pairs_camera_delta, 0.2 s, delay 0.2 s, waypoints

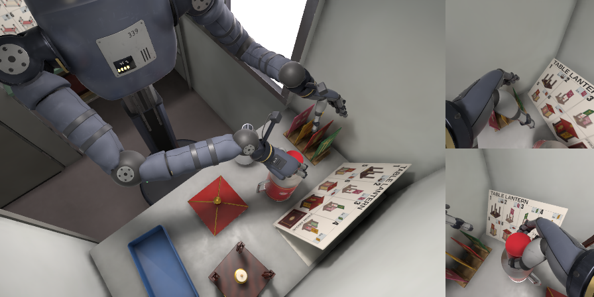R 225 38 847, 42 0 91, 71 62 -33, 64, tips 15 8 124, 24 85 126, 6 88 125, -10 40 66, -21 39 60. L 346 -90 857, 27 80 53, -89 42 -19, 96, tips 15 12 123, 21 -106 124, 4 -106 125, -13 -107 122, -28 -104 102. Base. Camera 1064, -2 -45 -89

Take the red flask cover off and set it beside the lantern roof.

R: position x=+0 y=+2 z=+5 rotation rx=+0.0 ry=+0.1 rz=+0.3 grip=-19 thumb thumb_x=+1 thumb_y=+17 thumb_z=-1 index index_x=-1 index_y=-7 index_z=-1 middle middle_x=+0 middle_y=-7 middle_z=-1 ring ring_x=+0 ring_y=+0 ring_z=-2 little little_x=+0 little_y=+0 little_z=-3 | L: position x=-1 y=+0 z=+0 | base forward=+0 left=+0 turn_left=+0.0
